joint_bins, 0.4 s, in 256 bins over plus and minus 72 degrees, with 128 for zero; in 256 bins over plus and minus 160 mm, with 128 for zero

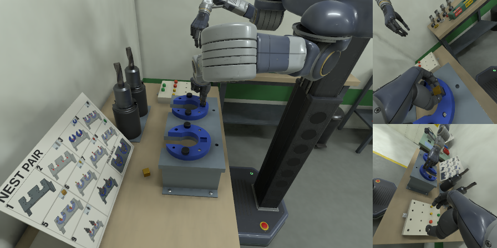R joints 96 79 -73 100 116 -92 -62, 340 -363 291, 0 0 -100, 35 94 0, 52, tips 14 13 124, 23 80 125, 6 80 125, -10 40 66, -22 40 59. L joints 33 100 -115 116 101 -26 -19, 328 1 182, 0 -1 -100, 0 100 -1, 18, tips 16 -30 124, 24 -62 125, 8 -63 125, -10 -42 56, -22 -41 51. Torso joints 623. Base. Camera 379 738 656, 1 -77 -64, -100 -5 3

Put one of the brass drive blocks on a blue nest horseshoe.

128 128 128 128 128 128 128 137 128 128 128 128 128 128 128 128 128 128 128 128 128 128 128 127 127 125 128 123 131 131 7 128 128 128 128 128 128 128 128 128 128 128 128 128 128 128 128 128 128 128
